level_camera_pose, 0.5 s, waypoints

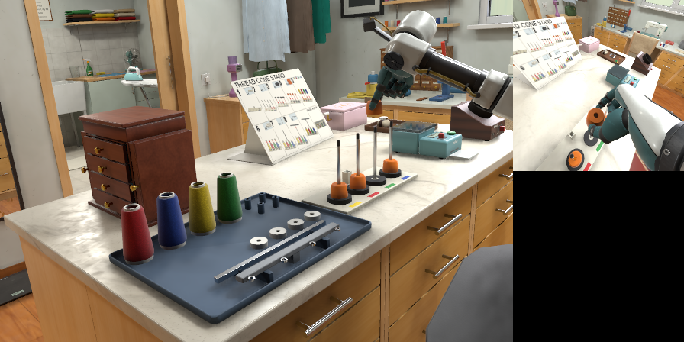R 285 192 1148, -42 88 21, 45 0 89, 19, tips 15 23 124, 16 71 125, 6 45 62, -10 42 56, -22 42 51. Base. Camera 416, -2 29 96, 100 7 0
R571548537458588521545500589019t500500500i500500500m500500500r500500500l500500500 B500500500

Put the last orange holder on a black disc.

R572578537459588522546500589004t502515497i502485496l501499501
